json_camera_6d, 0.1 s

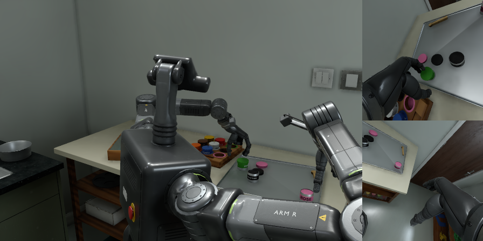R 388 160 869, 2 95 30, 75 -21 62, 96, tips 15 -12 123, 21 106 124, 4 106 125, -13 107 122, -28 104 102. L 246 142 1436, -8 96 27, -96 0 -29, 59, tips 15 -10 124, 24 -84 125, 6 -84 126, -10 -40 66, -21 -39 59. Base. Camera 646, -1 -96 -29
{"right": {"position": [0.388, 0.160, 0.869], "rotation": [-0.656, -0.214, 0.724, 0.754, -0.206, 0.623], "gripper": 0.096, "thumb": [0.015, -0.012, 0.123], "index": [0.021, 0.106, 0.124], "middle": [0.004, 0.106, 0.125], "ring": [-0.013, 0.107, 0.122], "little": [-0.028, 0.104, 0.102]}, "left": {"position": [0.246, 0.142, 1.436], "rotation": [0.279, 0.281, -0.918, -0.957, 0.000, -0.291], "gripper": 0.059, "thumb": [0.015, -0.010, 0.124], "index": [0.024, -0.084, 0.125], "middle": [0.006, -0.084, 0.126], "ring": [-0.010, -0.040, 0.066], "little": [-0.021, -0.039, 0.059]}, "base": [0.000, 0.000, 0.000]}

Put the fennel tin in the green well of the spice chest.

{"right": {"position": [0.388, 0.160, 0.869], "rotation": [-0.656, -0.214, 0.724, 0.754, -0.205, 0.624], "gripper": 0.096, "thumb": [0.015, -0.012, 0.123], "index": [0.021, 0.106, 0.124], "middle": [0.004, 0.106, 0.125], "ring": [-0.013, 0.107, 0.122], "little": [-0.028, 0.104, 0.102]}, "left": {"position": [0.263, 0.141, 1.440], "rotation": [0.280, 0.277, -0.919, -0.960, 0.062, -0.273], "gripper": 0.059, "thumb": [0.015, -0.011, 0.124], "index": [0.024, -0.084, 0.125], "middle": [0.006, -0.084, 0.126], "ring": [-0.010, -0.040, 0.066], "little": [-0.021, -0.039, 0.059]}, "base": [0.000, 0.000, 0.000]}
